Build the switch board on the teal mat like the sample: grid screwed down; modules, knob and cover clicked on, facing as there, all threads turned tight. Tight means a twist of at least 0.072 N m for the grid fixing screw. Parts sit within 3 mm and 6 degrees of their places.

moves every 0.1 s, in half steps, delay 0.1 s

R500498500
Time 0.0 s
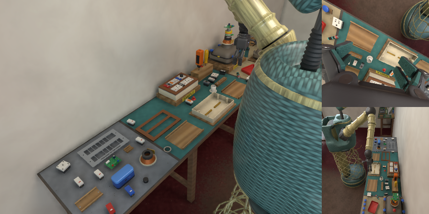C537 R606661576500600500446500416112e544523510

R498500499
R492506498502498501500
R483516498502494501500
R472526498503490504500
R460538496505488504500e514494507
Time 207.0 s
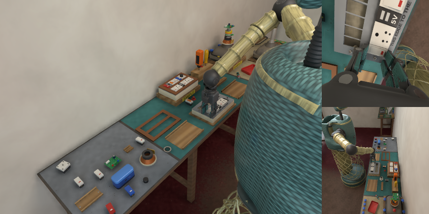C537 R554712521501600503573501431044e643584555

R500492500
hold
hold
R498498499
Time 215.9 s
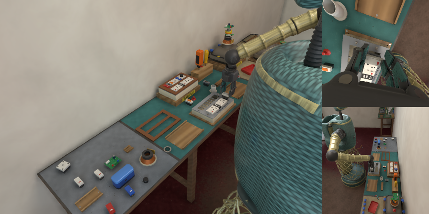C537 R588703557500600501573501432044e691586542

R498510499
R501520498501502498500
R501524498
R500520500502500501500
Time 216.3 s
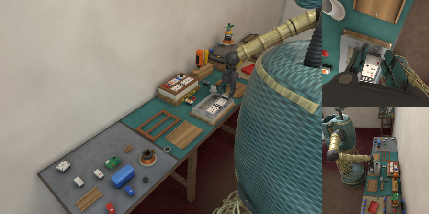C537 R588706557501600501573500431044e690587543

R500512500
hold
hold
R498510499
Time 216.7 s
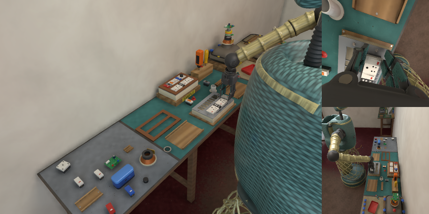C537 R588708557500600502573501432044e689588544

R499522497e496514505
R501530498
R500532500
R500538500
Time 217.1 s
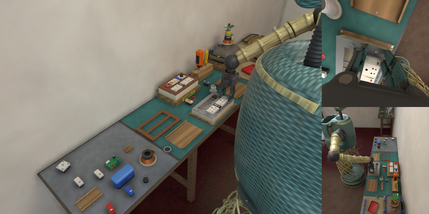C537 R588711557500600502573501432044e689589544

R498540499
hold
hold
R501524498
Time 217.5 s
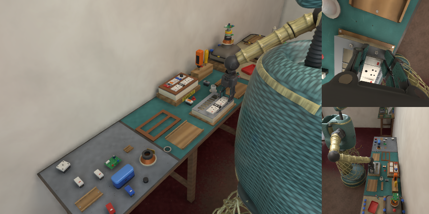C537 R588712557499600501573501432045e688590544

R501512498
R500502500
R500494500
hold
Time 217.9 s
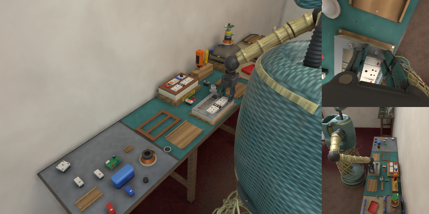C537 R588712557499600501573501432044e688590544

R499494497
hold
hold
R498500499
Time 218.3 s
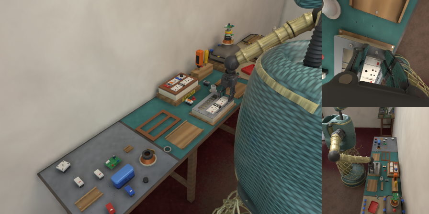C537 R588712557500600502573501431044e688589544

R498502499500500500510
R498500499500500500508
hold
hold
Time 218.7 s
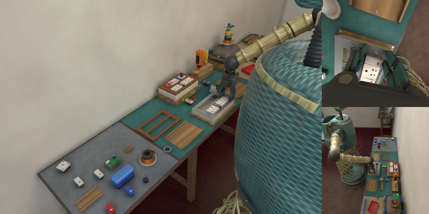C537 R588712557500600502573501432053e688589544

R501496498
R500476500e514498494
R497454507e518490491
R483446536e496480498
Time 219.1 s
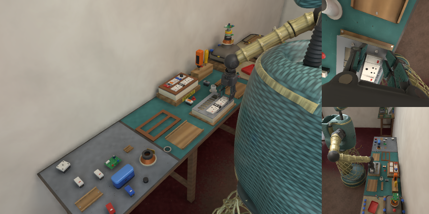C537 R588709558500600502573501431053e689589544

R468452567e471478508
R459466585e455484516
R456474590e448490519
R458478591500502500500e446496520
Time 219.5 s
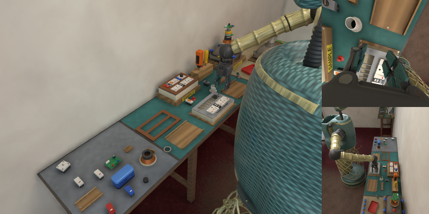C537 R581699573500600501573501432053e685585545

R458480591e444496519
R455482592e442498519
R455484592e440502518
R458494591e438512519
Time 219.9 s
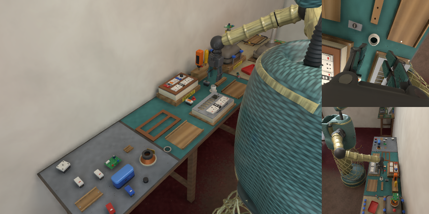C537 R571695595500600501572500431053e669584551

R460508587
R466542570502502501500
R475570552
R486576529e461546512
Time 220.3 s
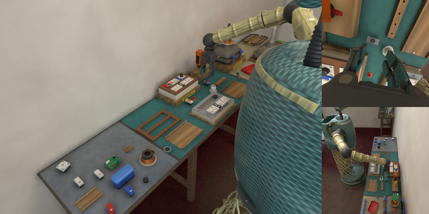C537 R564700610500600500572500430053e658588554

R495562511e481538506
R502538501
R501516498
R499504497
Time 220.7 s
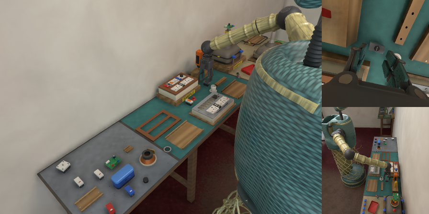C537 R563712613500600501572501430053e652596556

R499502497
hold
hold
R498512499
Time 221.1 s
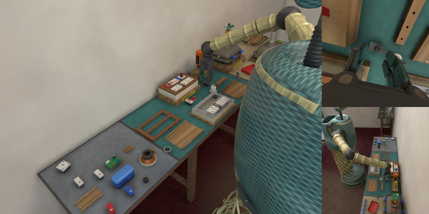C537 R563712613500600501572501430053e651596556

R498524499
R500528500
R500522500
R500510500
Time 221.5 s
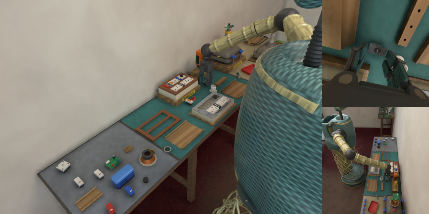C537 R563717613500600501572501430053e650598556

hold
hold
R499500497500502500482
hold
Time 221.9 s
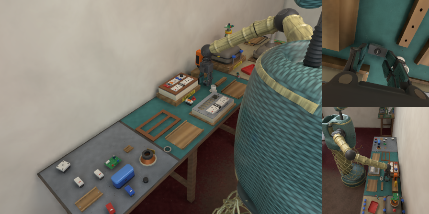C537 R563718613500600501572501430052e650598556

hold
hold
R500484500
R500458500e512480497
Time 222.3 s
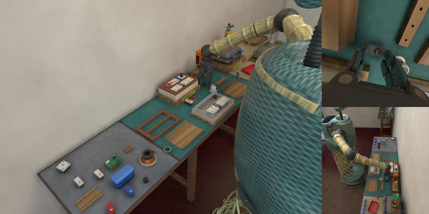C537 R563718613500600501571501430044e649598556

R498428499e521466494
R499404497e523458493
R498394490e527452491
R494396475e528446487
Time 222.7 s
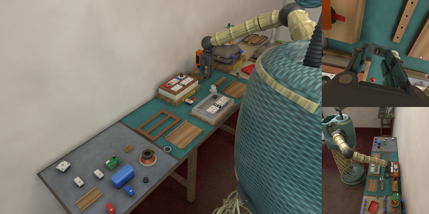C537 R563701613500600502571501430044e654592555

R487422449e523456489
R482466418499498497500
R477500396
R475510390e506488496
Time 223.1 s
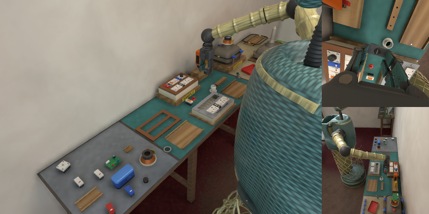C537 R559689597500600502572501430044e659581552

R475512390
R477516391499498502500
R477516391
R477516391e484494501
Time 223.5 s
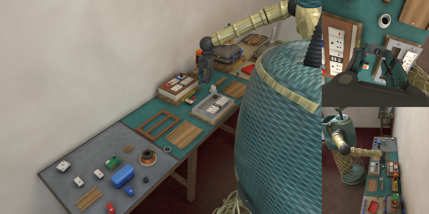C537 R555691576500600502572502431044e659579552

R476516393e480502504
R476516393498498499500e473500505
R475518395e464496505
R477522396e455500505
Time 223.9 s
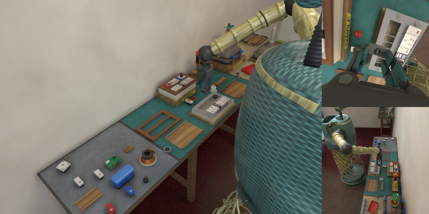C537 R549695553500600502573502431044e654578552

R481530415e457506506
R490536448e468516507
R496534476
R499520493
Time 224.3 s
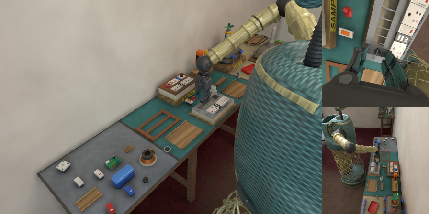C537 R546702537500600502573501431044e646579554

R499508497
hold
hold
hold
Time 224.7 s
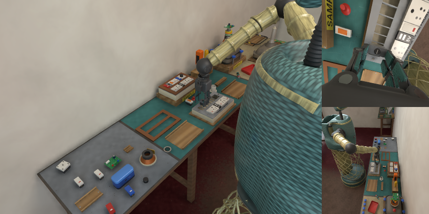C537 R546704537500600502573501431044e644580554

R502510501500498500500
R502520501
R500522500
R498518499
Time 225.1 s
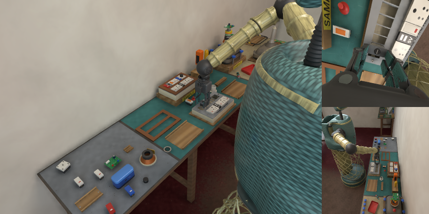C537 R546707537500600501573501432044e644581554

R498510499
hold
R500500500
hold
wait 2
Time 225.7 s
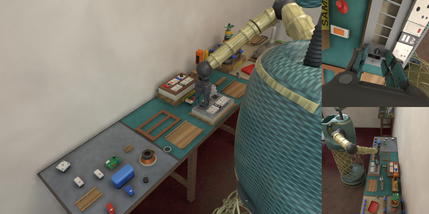C537 R546708537500600502573501432044e643582555

R500510500e499512502
R500522500e498518504
R501530498
R500532500
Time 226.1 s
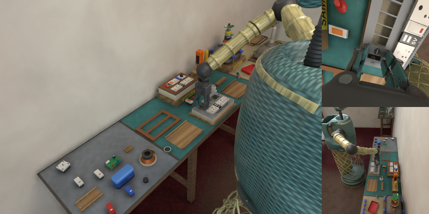C537 R546711537500600502573501432044e642584555

R500536500
R500540500
R500538500
R500536500
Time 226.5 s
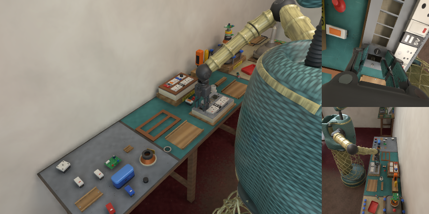C537 R546712537501600503573502432045e640584555

R500526500
R502514501e513514502
R500504500e515510501
R500496500
